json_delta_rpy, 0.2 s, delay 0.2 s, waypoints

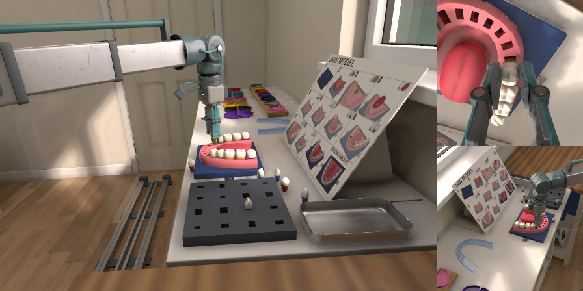R 573 -552 80, -2 1 -100, 88 47 -1, 19. Base. Camera -227 -573 338, 93 1 -36, -1 -100 -6

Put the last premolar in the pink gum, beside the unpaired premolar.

{"arm": {"position": {"x": -0.8, "y": 0.3, "z": -4.4}, "rotation": {"roll": 0.0, "pitch": -0.1, "yaw": 0.0}, "grip": 0.00}}
